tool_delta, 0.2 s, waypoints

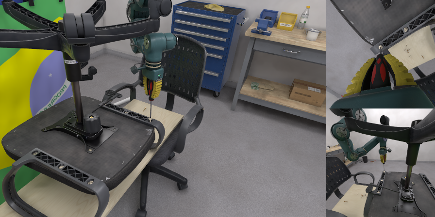R -13 523 899, 0 100 -1, -69 1 72, 17. Base. Camera 1425, 4 55 84, 100 -7 0

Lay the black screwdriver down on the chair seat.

R500500498500500556486 B500500500
